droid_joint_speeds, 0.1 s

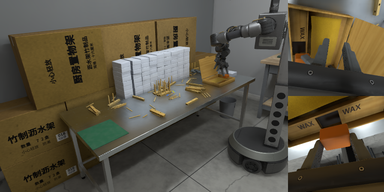R joints 76 15 -124 84 -51 13 5, 410 -136 863, -36 13 -93, -41 -91 3, 55. L joints 75 -1 -110 94 -63 -42 72, 489 -36 942, 43 -15 -89, 84 -30 45, 28. Torso joints 900. Base. Camera -91 2067 1549, 55 -74 -39, -82 -57 -7

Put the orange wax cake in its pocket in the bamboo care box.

[-0.09, -0.10, -0.04, -0.18, 0.05, 0.04, -0.17, 0.64, 0.00, 0.00, 0.00, 0.00, 0.00, 0.00, 0.00, 0.74, -0.001, 0.000, 0.000, 0.00]
